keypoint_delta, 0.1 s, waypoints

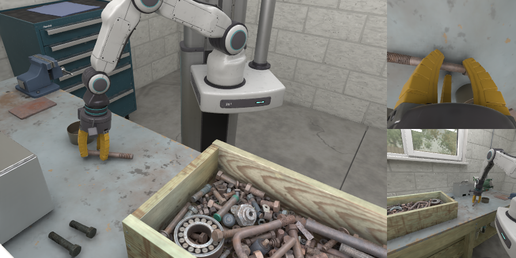R -300 593 749, -14 99 -9, -89 -17 -42, 47. Camera 576, 1 55 83, 100 -1 0

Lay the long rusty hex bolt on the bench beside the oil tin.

R500496500497500499505502502
